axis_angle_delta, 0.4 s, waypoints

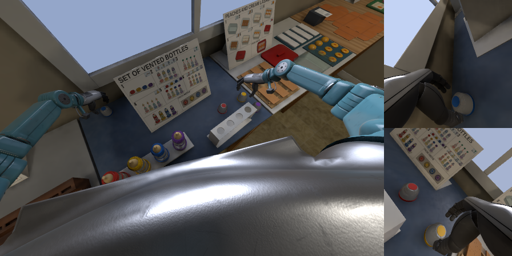R 499 -425 66, 0 0 -100, 82 57 0, 61, tips 15 9 124, 21 85 126, 4 85 125. L 597 351 65, 12 17 -98, -83 56 0, 62, tips 15 -8 124, 21 -86 126, 4 -85 125. Base. Camera 95 -15 647, 41 -10 -91, -25 -97 0

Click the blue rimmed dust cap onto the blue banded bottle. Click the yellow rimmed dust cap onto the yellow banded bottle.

right position: 0.0 0.0 -4.2; gripper: 6.1; thumb: 0.0 0.0 0.0; index: 0.0 0.0 0.0; middle: 0.0 0.0 0.0
left position: 0.0 0.0 -4.2; gripper: 6.2; thumb: 0.0 0.0 0.0; index: 0.0 0.0 0.0; middle: 0.0 0.0 0.0
base: 0.0 0.0 0.0
